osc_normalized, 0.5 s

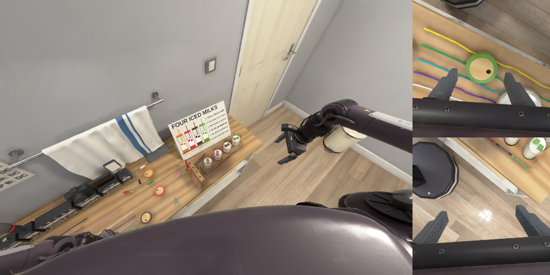R 386 -419 301, 9 25 -97, 94 -34 0, 110. L 166 433 54, 0 0 -100, -74 68 0, 75. Base. Camera 124 -13 882, 57 -10 -82, -18 -98 0

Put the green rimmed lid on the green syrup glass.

[0.000, 0.001, 0.000, 0.000, 0.000, 0.000, -1.00, -0.002, 0.001, -0.182, 0.008, -0.010, -0.014, -0.36, 0.000, 0.000, 0.000]
